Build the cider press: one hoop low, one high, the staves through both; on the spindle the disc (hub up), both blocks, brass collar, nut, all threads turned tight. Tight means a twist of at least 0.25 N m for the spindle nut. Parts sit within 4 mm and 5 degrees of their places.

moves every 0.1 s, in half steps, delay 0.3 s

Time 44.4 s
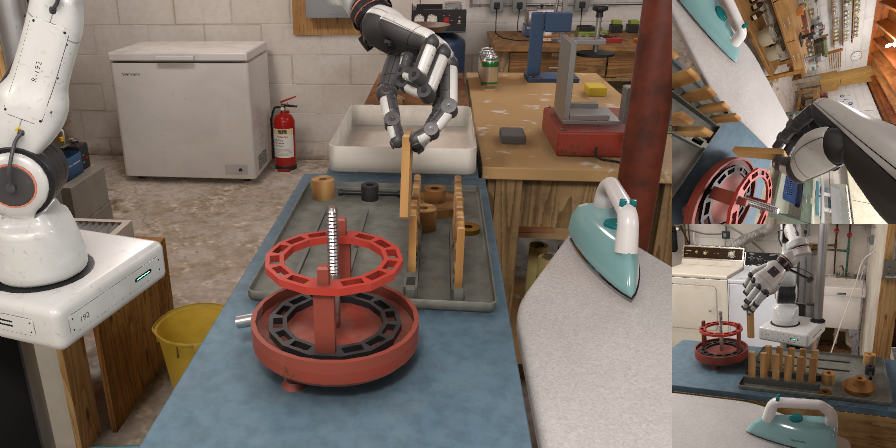C522 R525562487478580444592499462007t521551677i534578678m508580678r486561580l469559572e403503523

R469494424497538501500
R468496426497538501500
R469496424497540501500
R468494421497540501500
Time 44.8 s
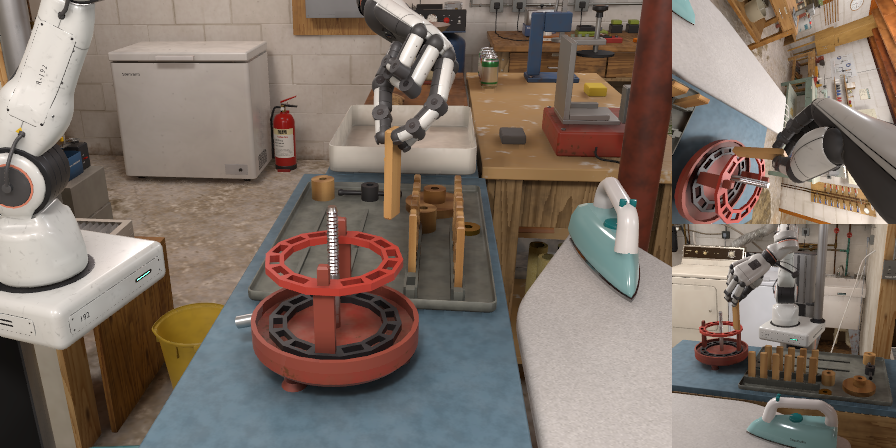C522 R519559473465580451580499440007t521551677i534578678m508580678r486561580l469559572e408505521

R468494421497538503500
R467496423497538503500
R469498424497538501500t502512496m500495497
R468496426497538501500
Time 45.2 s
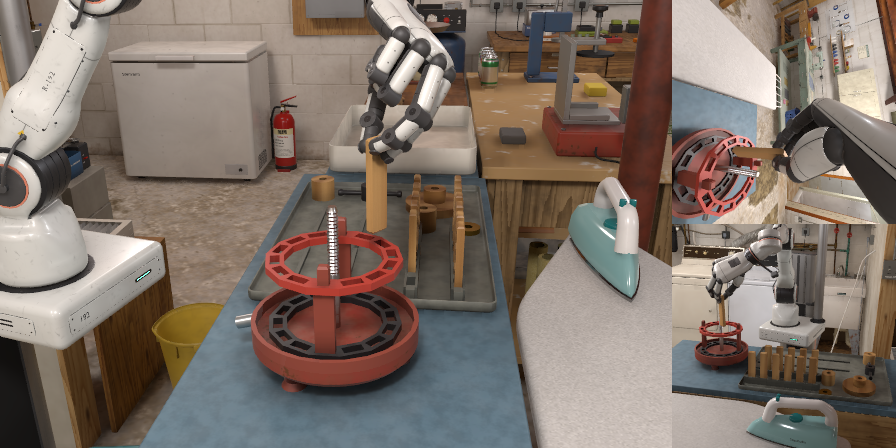C522 R512558455451580465556499417007t521551677i534578678m508580678r486561580l469559572e418510515

R470498431499534502500
R478512448499526502500
R486524467498514504500
R491528485497506503500
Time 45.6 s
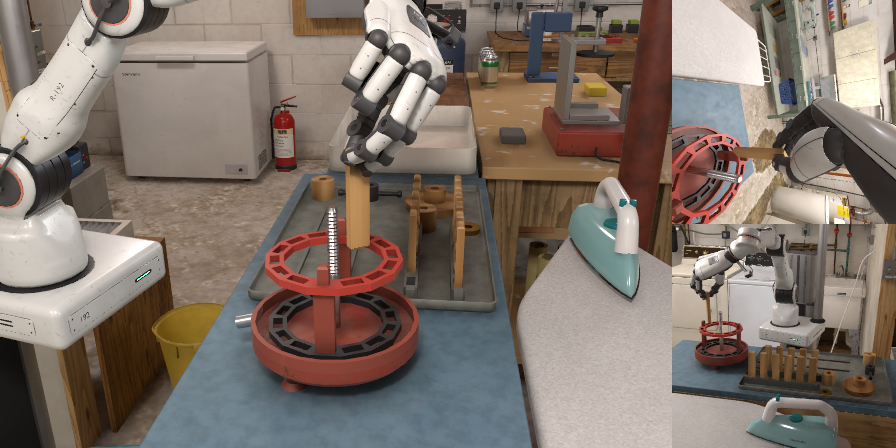C522 R506557442444580478535498406007t522551676i534579679m509580678r486561580l469559572e425516509

R495526496
hold
R497502501
hold
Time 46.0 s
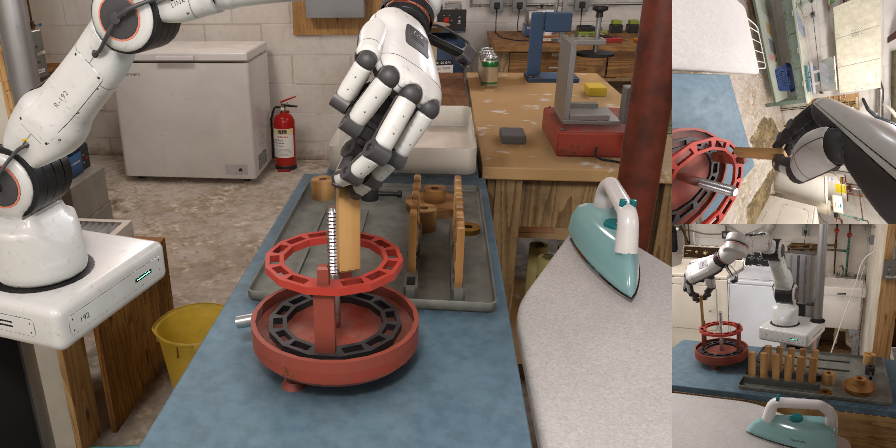C522 R503562436441579483525498403007t522551676i534579679m509580678r486561580l469559572e429521505

hold
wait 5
R502504501498500499500
R504508500496498498500
R502516501
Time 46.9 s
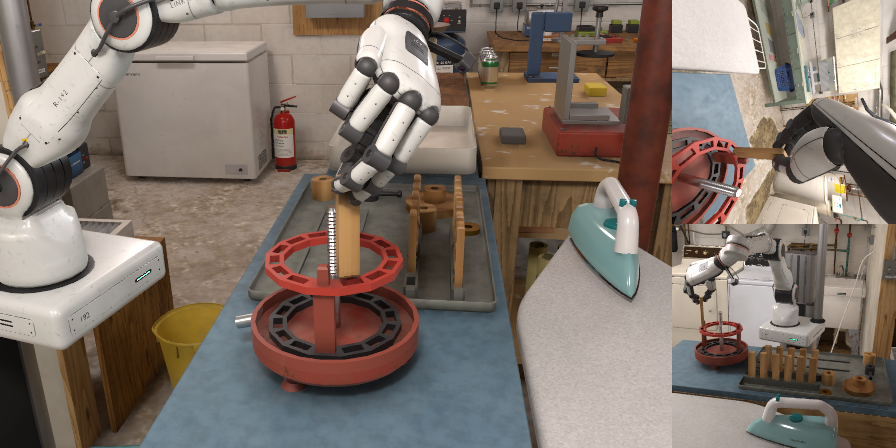C522 R503563436441579483525498403007t522551676i534579679m509580678r486561580l469559572e429520505

R497516501
R497512501
Rt502511497i498492497
R498498499
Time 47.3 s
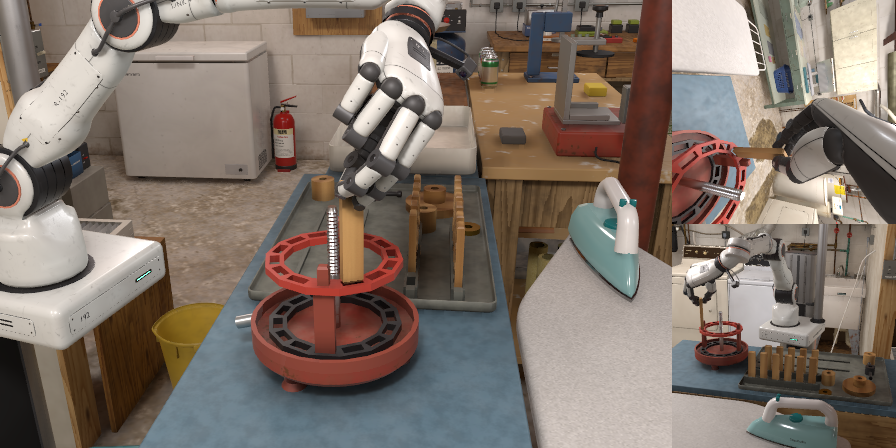C522 R504566437442579481526496404007t522551676i534579679m509580678r486561580l469559572e429520506

hold
hold
hold
R498524499
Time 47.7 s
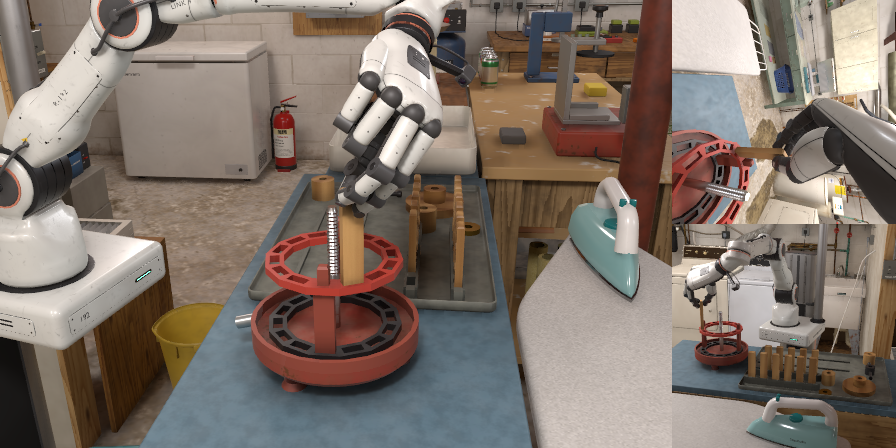C522 R505567437442579481526496404007t522550676i534578678m509580678r486561580l469559572e429520506

R498552499
R498572499500498500500
R498574499
R496564498
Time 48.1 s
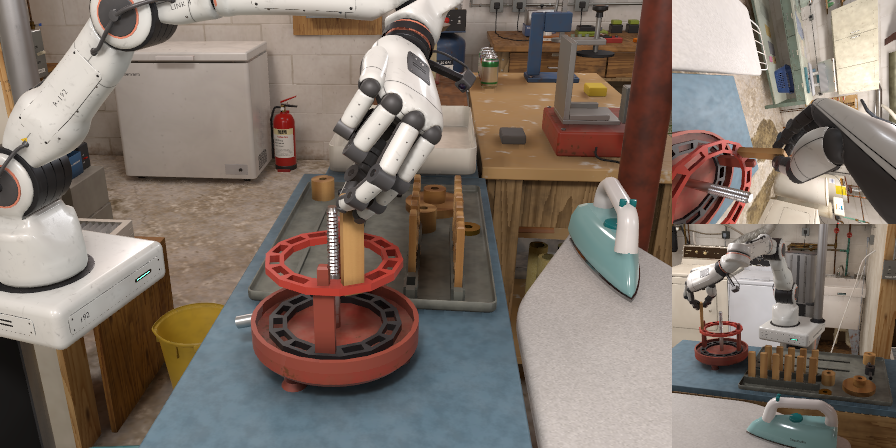C522 R505573436442579481526496404007t522550676i534578678m509580678r486561580l469559572e429520506

R496550498
R497530501
R497518501t501509498i499495498m500497499
Rt500503499i500498499m500499499
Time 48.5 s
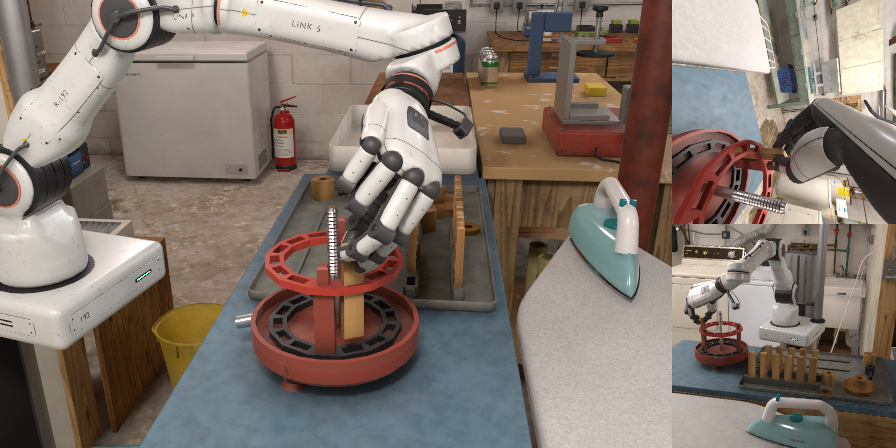C522 R504587436442579481527496404007t522550676i534578678m509580678r486561580l469559572e429521505

R498500499t500499500i500501500m500501500
Rt500499500i500501500m500501500
Rt500498500i500502500m500502500
Rt500498500i500502500m500502500
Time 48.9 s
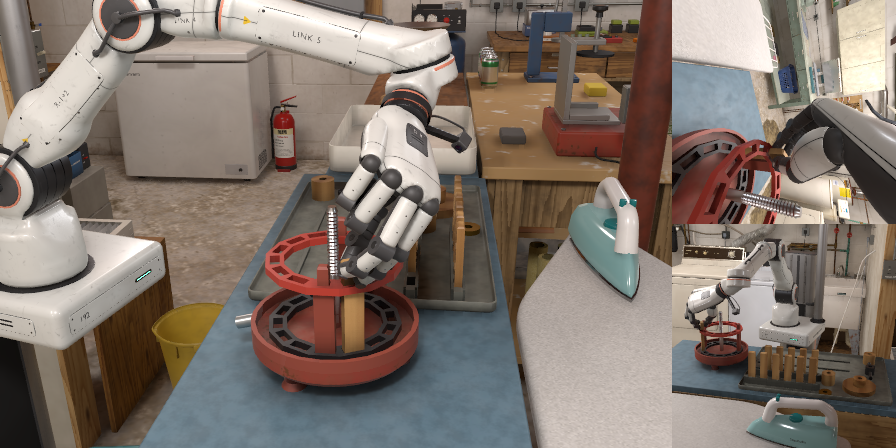C522 R504590436442579480527496404009t522550677i534579678m509581678r486561580l469559572e429521505

Rt500495500i500507500m500506500r500499502l500499502
Rt500496500i500508500r500500505
Rt500499500i500506500r500499506l501497507
Rr500495506l501498505
